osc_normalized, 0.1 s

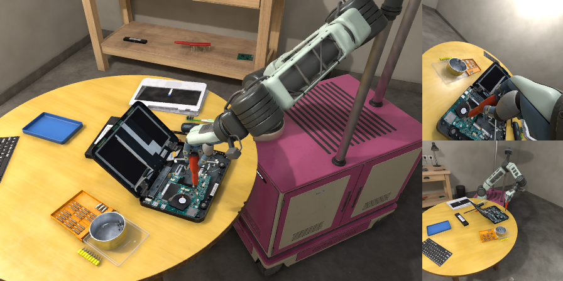R 694 313 943, 5 -11 -99, 70 -70 12, 3, tips 14 33 104, 16 62 108, 5 35 55, -8 32 49, -18 32 45. Camera 917 862 1523, -32 -68 -66, -91 42 0

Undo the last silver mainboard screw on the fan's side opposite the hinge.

[0.000, 0.000, 0.000, 0.000, 0.000, 0.000, 1.00, 0.000, 0.000, 0.000, 0.000, 0.000, 0.000, 0.000, -0.008, -0.015, 0.000, 0.000, 0.000, 0.000, 0.000, 0.000]
